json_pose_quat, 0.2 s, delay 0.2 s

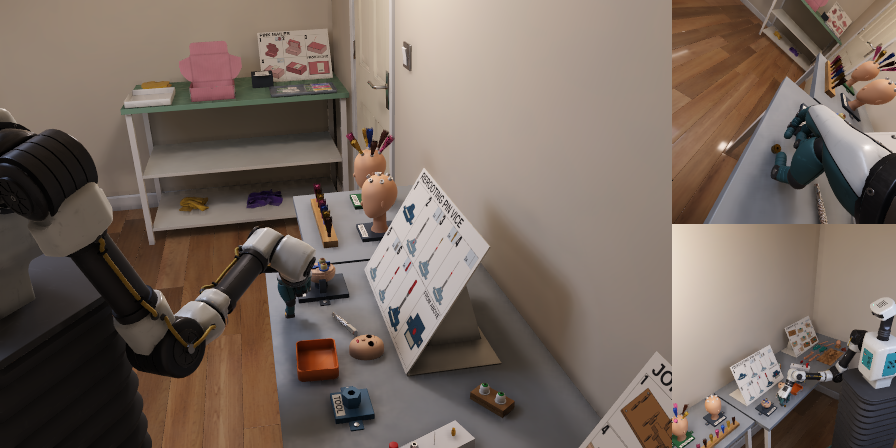R 498 -227 19, 5 3 -100, 81 58 6, 13, tips 17 27 106, 18 66 107, 7 44 66, -10 41 58, -22 40 53. Base. Camera -492 -878 778, 80 42 -42, 45 -89 -4
{"arm": {"position": [0.498, -0.227, 0.019], "rotation": [0.015, 0.459, 0.888, 0.025], "gripper": 0.013, "thumb": [0.017, 0.027, 0.106], "index": [0.018, 0.066, 0.107], "middle": [0.007, 0.044, 0.066], "ring": [-0.010, 0.041, 0.058], "little": [-0.022, 0.040, 0.053]}, "base": [0.000, 0.000, 0.000]}

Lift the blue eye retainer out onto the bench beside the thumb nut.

{"arm": {"position": [0.524, -0.233, 0.088], "rotation": [0.016, 0.462, 0.886, 0.026], "gripper": 0.005, "thumb": [0.018, 0.032, 0.106], "index": [0.018, 0.061, 0.108], "middle": [0.006, 0.043, 0.074], "ring": [-0.010, 0.041, 0.066], "little": [-0.021, 0.039, 0.060]}}
